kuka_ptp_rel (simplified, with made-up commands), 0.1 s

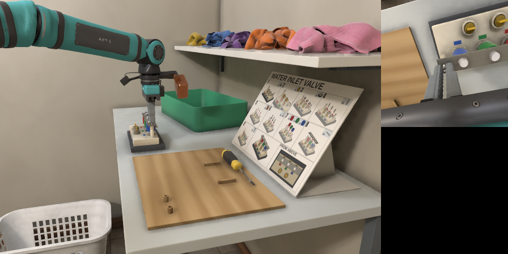R joints -17 14 87 0 79 36, 768 221 116, 0 0 -100, 32 95 0, 7. Camera 323 -680 376, 54 80 -28, 83 -56 -1

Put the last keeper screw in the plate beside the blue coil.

PTP_REL {A1 0.02, A2 -0.02, A3 0.17, A4 0.00, A5 -0.15, A6 -0.02}
GRIP(0.3)
